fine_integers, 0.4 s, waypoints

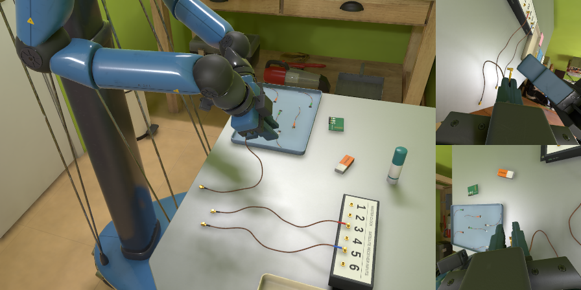R 349 -139 923, 46 36 -81, 2 -92 -40, 16. L 305 -128 904, 25 -80 -55, 5 -56 83, 2. Camera 375 -825 1456, -16 75 -64, 99 16 -6
34890,-13938,92297,-26558,1043,-6537,1568,30452,-12755,90360,21578,1954,2477,190

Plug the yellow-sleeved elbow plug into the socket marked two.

34157,-13527,91287,-26551,1050,-6534,1568,30455,-12751,90359,21576,1952,2480,47
